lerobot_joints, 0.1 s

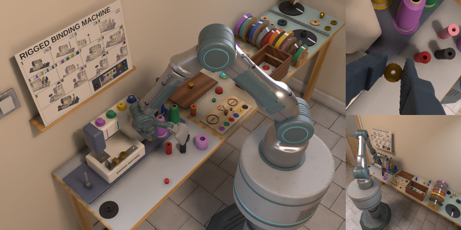R joints -54 38 110 -33 42 -51, 392 349 139, 25 -29 -93, -74 -67 1, 24. Torso joints 188. Base. Camera -488 799 1341, 58 -35 -74, -52 -85 0
{"j1.pos": -54.4, "j2.pos": 38.4, "j3.pos": 109.7, "j4.pos": -33.0, "j5.pos": 42.3, "j6.pos": -51.2, "grip.pos": 27, "t1.pos": 187.7, "forward.pos": 0.0, "left.pos": 0.0, "turn_left.pos": 0.0}

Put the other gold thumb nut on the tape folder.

{"j1.pos": -56.6, "j2.pos": 42.8, "j3.pos": 100.9, "j4.pos": -30.7, "j5.pos": 44.9, "j6.pos": -56.1, "grip.pos": 17, "t1.pos": 187.7, "forward.pos": 0.0, "left.pos": 0.1, "turn_left.pos": 0.0}
